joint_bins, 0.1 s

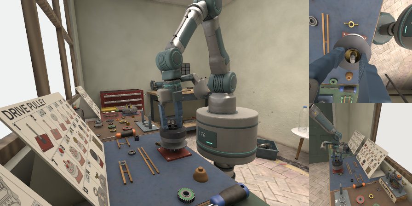R joints -16 22 116 4 48 -64, 457 138 117, -11 2 -99, -97 21 11, 43. Torso joints 181. Base. Camera 789 606 300, -44 -88 -16, -89 46 -5

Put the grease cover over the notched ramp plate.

128 128 128 128 128 126 93 128 128 128 128
